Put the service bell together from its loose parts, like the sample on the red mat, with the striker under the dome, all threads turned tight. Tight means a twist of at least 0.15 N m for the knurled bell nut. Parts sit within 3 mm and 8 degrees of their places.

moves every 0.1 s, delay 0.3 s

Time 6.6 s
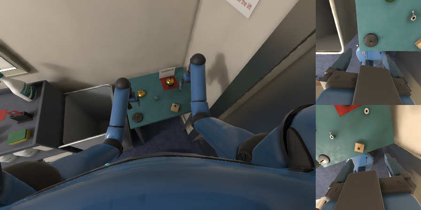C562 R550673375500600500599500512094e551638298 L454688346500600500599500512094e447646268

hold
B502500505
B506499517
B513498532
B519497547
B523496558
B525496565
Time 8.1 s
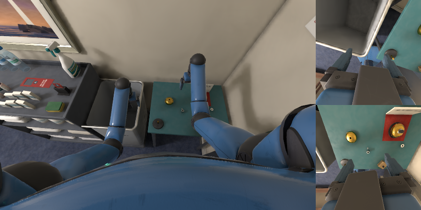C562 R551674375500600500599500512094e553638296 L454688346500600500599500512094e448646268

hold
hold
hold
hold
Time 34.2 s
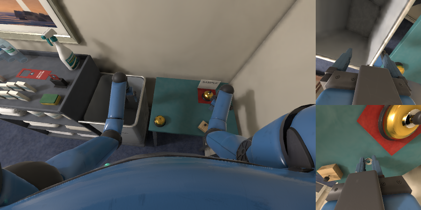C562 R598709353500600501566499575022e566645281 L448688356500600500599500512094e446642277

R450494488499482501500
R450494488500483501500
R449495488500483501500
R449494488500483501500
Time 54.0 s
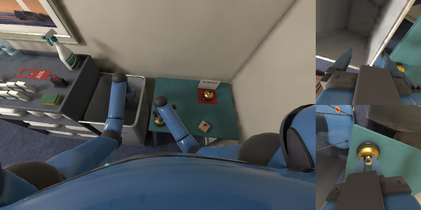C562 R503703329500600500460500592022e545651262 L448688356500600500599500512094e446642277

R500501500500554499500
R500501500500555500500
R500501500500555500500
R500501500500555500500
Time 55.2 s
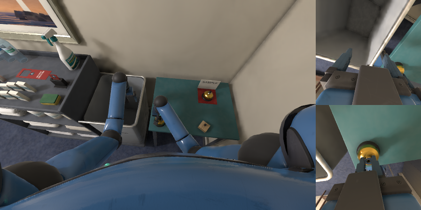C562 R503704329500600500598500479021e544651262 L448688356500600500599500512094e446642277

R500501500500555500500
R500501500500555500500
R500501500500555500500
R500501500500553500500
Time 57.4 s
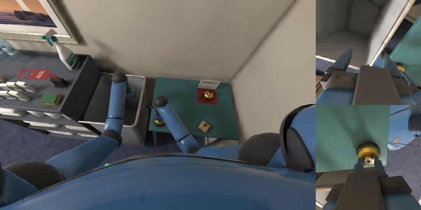C562 R503704329500600500506500400033e545651261 L448688356500600500599500512094e446642277

R500500499500446500500
R500499499500446500500
R500499500500446500500
R500500500500446500500
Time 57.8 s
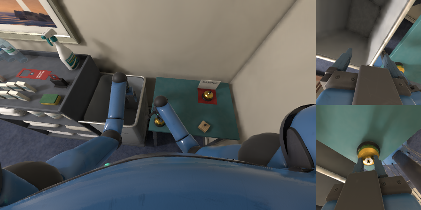C562 R503704329500600500577500436033e544651262 L448688356500600500599500512094e446642277

R500500500500447500500
R500500500500447500500
R500499500500446500500
R500499500500446500500
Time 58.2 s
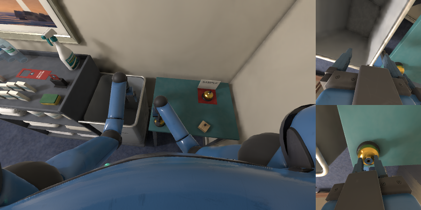C562 R503704329500600500599500513033e544651262 L448688356500600500599500512094e446642277

R500499500500446500500
R500500500500446500500
R500500500500446500500
R500500499500449500467
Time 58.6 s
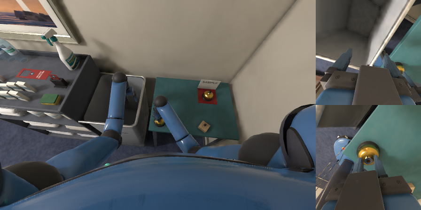C562 R503703329500600500558500581033e544651262 L448688356500600500599500512094e446642277

R500499499500460500500
R500499500500473500500
R500500500500486500500
R500500500
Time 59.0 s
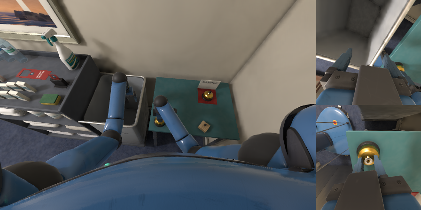C562 R503703329500600500482500598033e544651262 L448688356500600500599500512094e446642277

hold
hold
hold
hold
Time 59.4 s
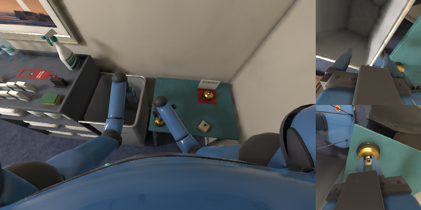C562 R503703329500600500458500591022e544651262 L448688356500600500599500512094e446642277

R500500500500514500500
R500500500500529500500
R500500500500539500500
R500500500500546500500
R500500500500549500500
R500500500500550500500
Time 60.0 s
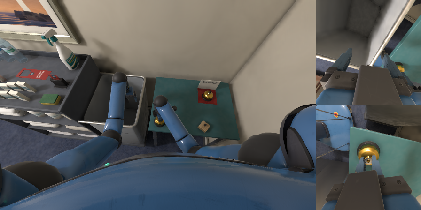C562 R503703329500600500478500598022e544651262 L448688356500600500599500512094e446642277

R500501500500550500500
R500501500500550500500
R500502500500550500500
R500503500500550500500
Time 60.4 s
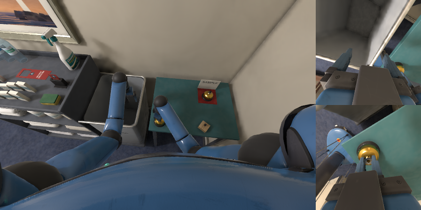C562 R503703329500600500548500588021e544651262 L448688356500600500599500512094e446642277

R500504500500550500500
R500505500500549500500
R500505500500547500500
R500506500500545500500 L500500501
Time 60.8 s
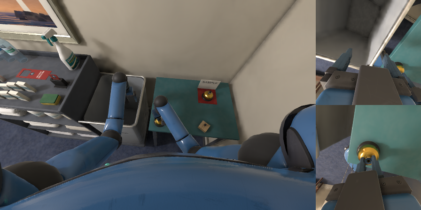C562 R503703330500600500598500521021e544651262 L448688356500600500599500512094e446642278

R500506499500540500500
R500505499499536500500
R500505499499532500500
R500505500500530500500
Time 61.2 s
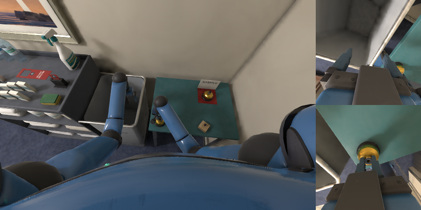C562 R503704330500600500592500460021e544651262 L448688356500600500599500512094e446642278

R500505500500529500500
R500505500500529500500
R500504500500529500500
R500504500500529500500
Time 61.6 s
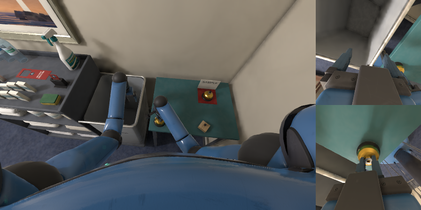C562 R503704330500600500561500421021e544651262 L448688356500600500599500512094e446642278

R500504500500530500500
R500503500500530500500
R500502500500529500500
R500502500500527500500
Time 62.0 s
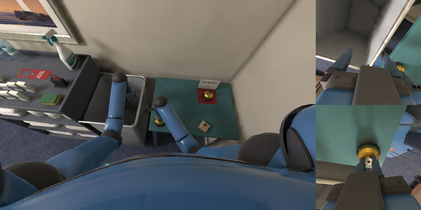C562 R503704330500600500522500402023e544651262 L448688356500600500599500512094e446642278

R500502500500517500500
R500502500500506500500
hold
R499502500
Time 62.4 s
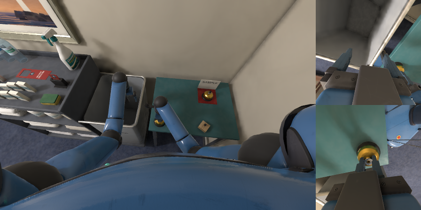C562 R503704330500600500479500402023e544651262 L448688356500600500599500512094e446642278

R499502500500501500500
R499502500500509500500
R499502500500518500500
R500502500500522500500
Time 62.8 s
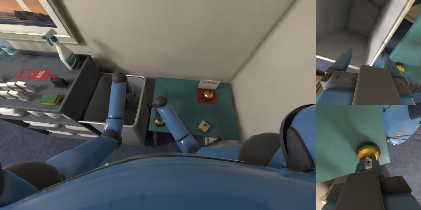C562 R503704330500600500473500404022e544651262 L448688356500600500599500512094e446642278

R500502500500522500500
R500502500500514500500
R500502500500506500500
hold
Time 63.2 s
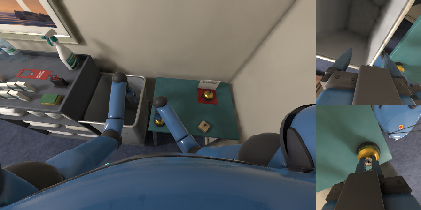C562 R503704330500600500449500414021e545651262 L448688356500600500599500512094e446642277

hold
R500501500500500500511
R500500500
R500499500
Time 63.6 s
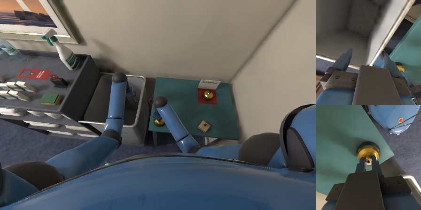C562 R503705330500600500441500419021e544651262 L448688356500600500599500512094e446642277

hold
hold
hold
hold
hold
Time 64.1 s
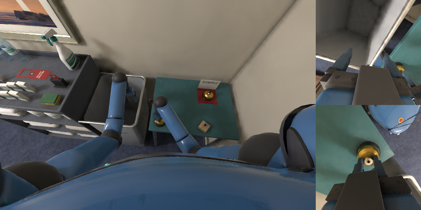C562 R503704329500600500441500419032e545651261 L448688356500600500599500512094e446642277

R500499500500482500500
R500499500500463500500
R500499500500453500500
R500498499500450500467
R500498499500457500500
R500499500500469500500
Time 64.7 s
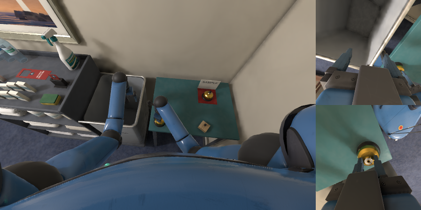C562 R503704329500600500465500406032e545651261 L448688356500600500599500512094e446642277

R500499500500483500500
hold
hold
hold
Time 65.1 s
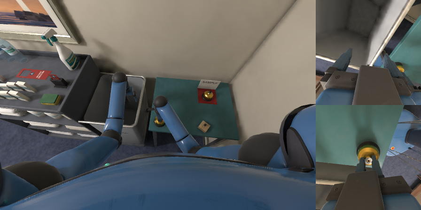C562 R503704329500600500527500404022e545651261 L448688356500600500599500512094e446642277

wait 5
R499499499500503500500
R499500499500506500500
R500501500500510500500
R500502500500515500500
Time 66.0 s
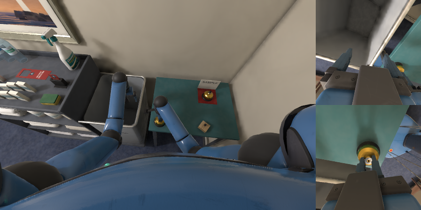C562 R503703329500600500532500405021e545651261 L448688356500600500599500512094e446642277

R500503500500521500500
R500503500500526500500
R500503500500528500500
R500503500500529500500
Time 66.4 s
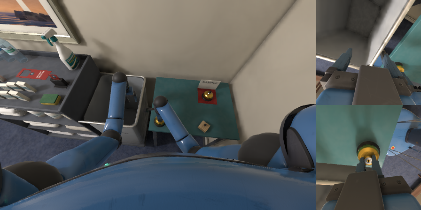C562 R503704330500600500514500401022e544651262 L448688356500600500599500512094e446642278

R501502499500529500500
R501502499500527500500
R500502499500524500500
R500502499500521500500
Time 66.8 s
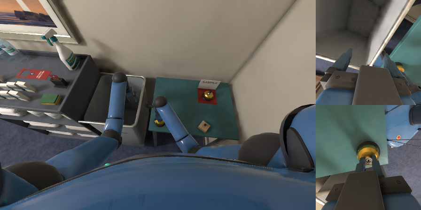C562 R502704329500600500478500402023e544651262 L448688356500600500599500512094e446642277

R501501499500513500500
R501501499
hold
hold
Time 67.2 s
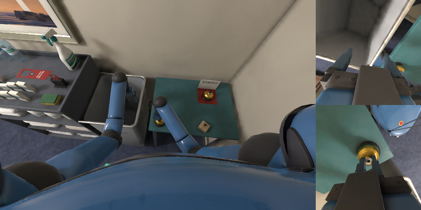C562 R502704329500600500445500416022e545651261 L448688356500600500599500512094e446642277

R500501499500501500511
hold
hold
hold
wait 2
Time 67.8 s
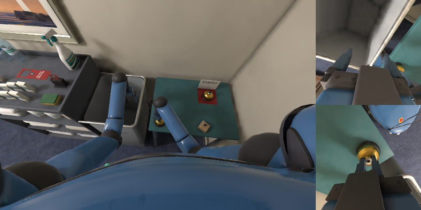C562 R502704329500600501442500419021e545651261 L448688356500600500599500512094e446642277

hold
hold
R500494500
R501488500
R501479500
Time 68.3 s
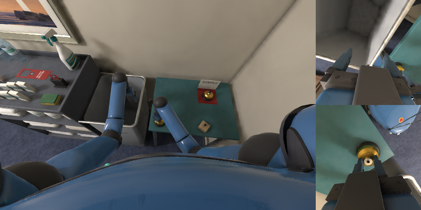C562 R502705329500600500441500419032e545651261 L448688356500600500599500512094e446642277

R504473499
R512477498
R521486497
R533496496
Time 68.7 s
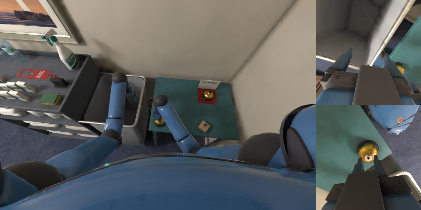C562 R503698329500600501441500419032e545651261 L448688356500600500599500512094e446642277

R543502494
R548504493
R550504493
R550504493
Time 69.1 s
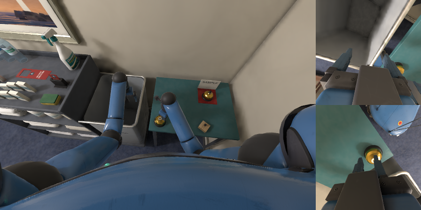C562 R514693328500600501441500419032e548651258 L448688356500600500599500512094e446642277

R550505493
R550505493
R550505493
R550504494
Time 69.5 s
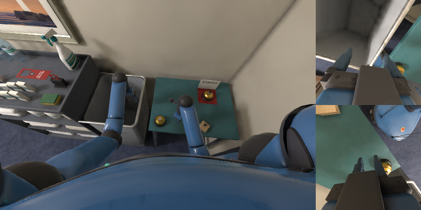C562 R536695325499600500441500419032e552652249 L448688356500600500599500512094e446642277

R550504494
R549504494
R546505494
R539504495
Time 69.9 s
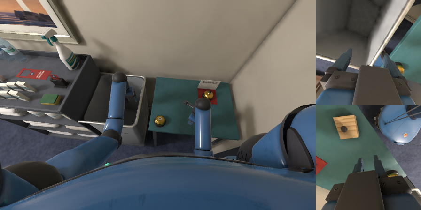C562 R558697322499600500441500419032e551652244 L448688356500600500599500512094e446642277

R531502496
R522502497
R513501499
R506500500
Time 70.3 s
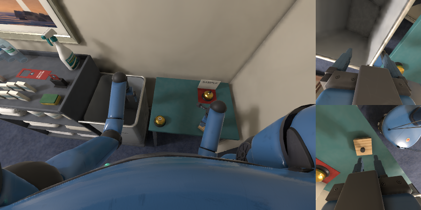C562 R576698320499600501441500419032e550652245 L448688356500600500599500512094e446642277

hold
hold
hold
hold
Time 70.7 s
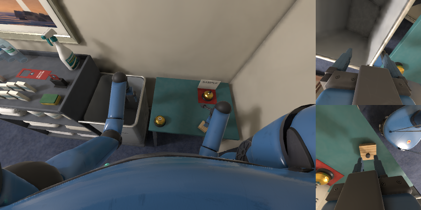C562 R581699319500600500441500419032e550652246 L448688356500600500599500512094e446642277

hold
hold
R500500500
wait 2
R500504501
R500509501499500500500
R500514501
R500517501
R500514500
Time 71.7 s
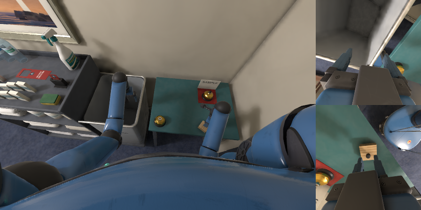C562 R581700320500600500441500419032e550652246 L448688356500600500599500512094e446642277

R500509500
R500504500
hold
hold
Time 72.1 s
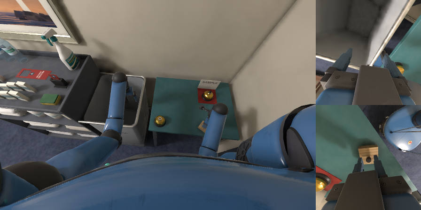C562 R581707320500600499441499419032e550652247 L448688356500600500599500512094e446642277

R500499500500500500467
hold
hold
hold
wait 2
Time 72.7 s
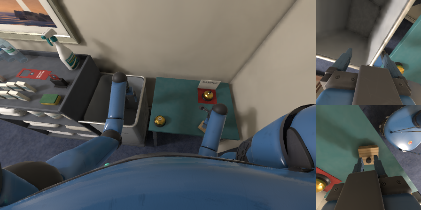C562 R581707320500600499441499419027e550652247 L448688356500600500599500512094e446642277

hold
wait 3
R500494499
R500486500
R498478500500498500500
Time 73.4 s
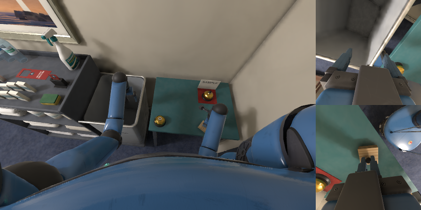C562 R581707320500600499441499419014e550652247 L448688356500600500599500512094e446642277

R493472501500496500500
R480475502500493500500
R466481504500489500500
R455489505500485500500
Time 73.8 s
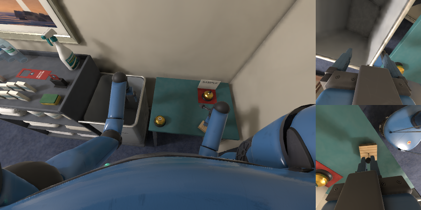C562 R581700320500600500443500418014e550652247 L448688356500600500599500512094e446642277

R448495507500484501500
R446498507499484501500
R445499507499484501500
R445499507500484501500
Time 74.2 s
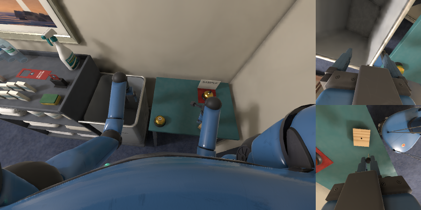C562 R565693322501600500459500409014e551652245 L448688356500600500599500512094e446642277

R446498507500484501500
R445498507500484501500
R445498507500484501500
R446499506500484501500
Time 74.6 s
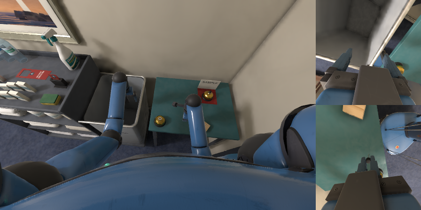C562 R538692325501600499485500401014e552652249 L448688356500600500599500512094e446642277

R449499506500484501500
R455499506500484501500
R464498505500485501500
R476499503500489501500
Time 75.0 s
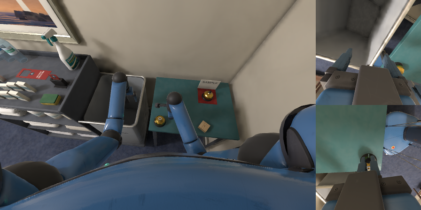C562 R517691327501600500506500400014e549652256 L448688356500600500599500512094e446642277

R485499502500493501500
R493500501
R498500500500499500500
hold
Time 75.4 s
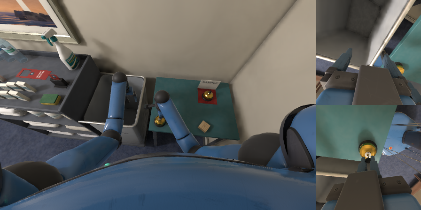C562 R504691329500600500526500403014e544651262 L448688356500600500599500512094e446642277

hold
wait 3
R500501500503500503500
R500502500505500505500
R501503499503500504500
